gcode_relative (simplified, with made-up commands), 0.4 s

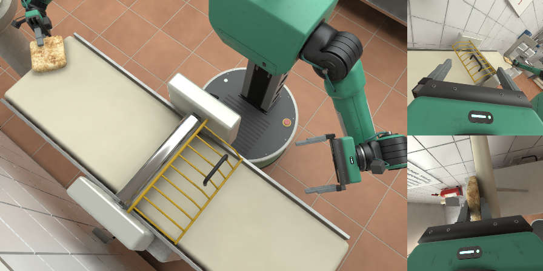R 527 -642 913, 55 83 0, 0 0 -100, 23. L 403 354 1146, 70 -68 -22, -61 -73 32, 110. Camera 724 290 1968, -26 -22 -94, -62 78 -1

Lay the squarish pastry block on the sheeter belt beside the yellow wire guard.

T1 G91 G1 X0.9 Y0.0 Z15.3 A0.1 B0.2 C0.0 S19.3
